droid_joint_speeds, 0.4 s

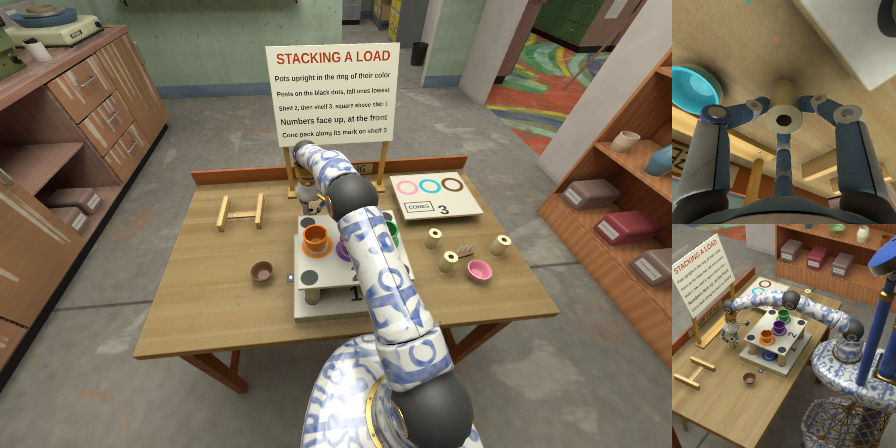R joints -15 61 1 52 -2 64 -85, 678 168 62, 6 1 -100, -19 98 0, 34, tips 0 -26 146, 23 12 146, -21 12 146. Torso joints 591. Base. Head -6 49. Camera 18 143 738, 66 -7 -75, -10 -99 0

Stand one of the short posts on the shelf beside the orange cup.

[0.00, -0.26, 0.02, -0.05, -0.01, 0.33, 0.01, 0.86, 0.000, 0.000, 0.000, 0.000, 0.000, 0.000, 0.000, 0.000, 0.000, 0.000, 0.000, 0.000, 0.000, 0.00, 0.00]
